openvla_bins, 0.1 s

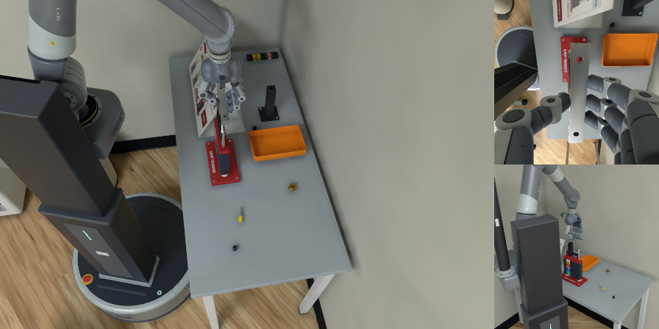R -77 -200 1187, -2 55 84, 99 -10 9, 18, tips 0 -20 173, 30 21 177, 0 22 177, -30 22 177. Base. Camera 1981, 3 -55 -84

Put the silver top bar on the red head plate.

127 128 128 128 127 127 5 128 128 128 128 128 128 128 128 128 128 128 128 128 128 128
